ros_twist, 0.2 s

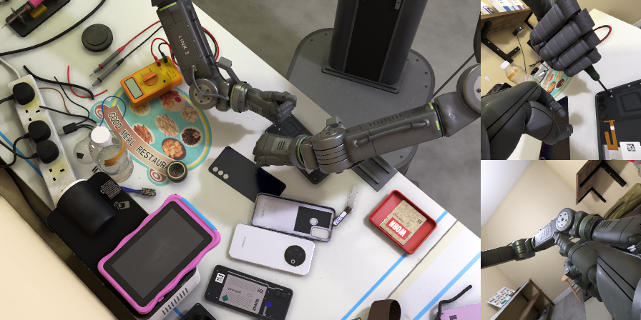R 382 -77 132, -64 77 6, 76 63 16, 0, tips 59 77 67, 19 36 49, 5 34 43, -10 33 39, -23 30 41. L 497 -113 38, 0 -21 -98, 0 98 -21, 6, tips 13 -26 104, 13 -53 105, 6 -37 63, -8 -34 55, -18 -33 50. Base. Camera 1045 67 1380, -36 -16 -92, -34 94 -3

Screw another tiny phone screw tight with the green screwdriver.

right_twist: {linear: {x: 0.000, y: 0.000, z: 0.000}, angular: {x: 0.00, y: 0.00, z: 0.00}}
right_gripper: {position: 0.000}
right_thumb: {thumb_x: 0.000, thumb_y: 0.000, thumb_z: 0.000}
right_index: {index_x: 0.000, index_y: 0.000, index_z: 0.000}
right_middle: {middle_x: 0.000, middle_y: 0.000, middle_z: 0.000}
right_ring: {ring_x: 0.000, ring_y: 0.000, ring_z: 0.000}
right_little: {little_x: 0.000, little_y: 0.000, little_z: 0.000}
left_twist: {linear: {x: 0.000, y: 0.000, z: 0.000}, angular: {x: 0.00, y: 0.00, z: 0.00}}
left_gripper: {position: 0.006}
left_thumb: {thumb_x: 0.000, thumb_y: 0.000, thumb_z: 0.000}
left_index: {index_x: 0.000, index_y: 0.000, index_z: 0.000}
left_middle: {middle_x: 0.000, middle_y: 0.000, middle_z: 0.000}
left_ring: {ring_x: 0.000, ring_y: 0.000, ring_z: 0.000}
left_little: {little_x: 0.000, little_y: 0.000, little_z: 0.000}
cmd_vel: {linear: {x: 0.000, y: 0.000}, angular: {z: 0.00}}
